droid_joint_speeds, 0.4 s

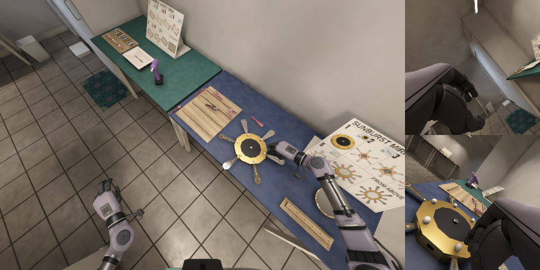R joints -11 48 99 97 -44 -62, 446 -373 56, 27 27 -92, 65 65 39, 0, tips 21 44 80, 20 45 124, 5 44 74, -11 40 66, -27 37 59. L joints -55 24 117 -96 -52 125, 261 400 144, 63 44 -64, -53 -37 -77, 34, tips 15 -22 125, 23 -72 125, 5 -72 125, -11 -40 66, -27 -38 59. Torso joints 634. Base. Head 0 66. Camera 220 0 786, 41 0 -91, 0 -100 0

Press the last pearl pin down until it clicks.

[-0.01, 0.04, 0.04, 0.01, 0.02, 0.04, 1.00, 0.000, 0.000, 0.000, 0.000, -0.003, -0.001, 0.000, 0.000, 0.000, 0.000, 0.000, 0.000, 0.000, 0.000, 0.000, 0.00, 0.00, 0.00, 0.00, 0.00, 0.00, 0.64, 0.000, 0.000, 0.000, 0.000, 0.000, 0.000, 0.000, 0.000, 0.000, 0.000, 0.000, 0.000, 0.000, 0.000, 0.000, 0.001, 0.000, 0.000, 0.000, 0.00, 0.00]
